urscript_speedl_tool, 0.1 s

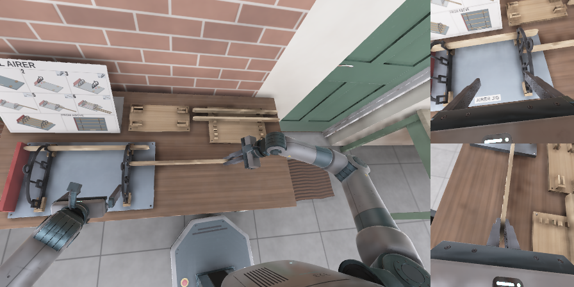R 211 853 257, -51 86 -4, -9 0 100, 11. L -278 794 108, -4 87 50, 100 0 8, 128. Base. Camera 1755, 17 92 37, 98 -18 0

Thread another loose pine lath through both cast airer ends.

speedl(in_tool([0.095, 0.004, 0.054, 0.00, 0.00, 0.00]), a=5) # right
rq_move(255) # right
speedl(in_tool([0.000, 0.000, 0.000, 0.00, 0.00, 0.00]), a=5) # left
rq_move(1) # left
set_base([0.000, 0.000, 0.00])
